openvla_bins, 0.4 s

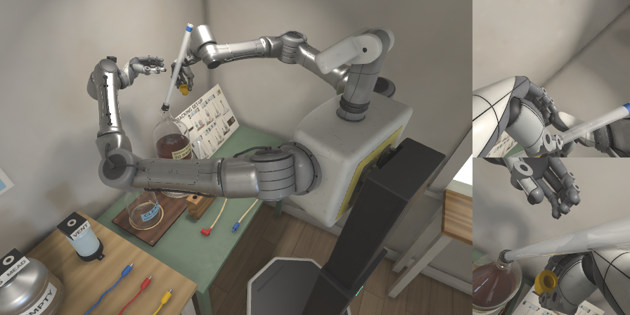R -214 -292 1154, 0 73 68, -84 -37 40, 34, tips 14 24 134, 25 74 135, 7 74 135, -11 68 132. L -279 -339 1042, 93 -13 33, 34 64 -69, 39, tips 14 -23 134, 25 -78 135, 6 -78 135, -11 -79 131. Base. Camera 1107, 0 -73 -69

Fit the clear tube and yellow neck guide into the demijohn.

128 128 128 128 128 128 48 128 128 128 128 128 128 128 128 128 128 128 128 154 81 101 113 129 163 103 128 128 128 128 128 128 128 127 128 128 128 128 128 128 128
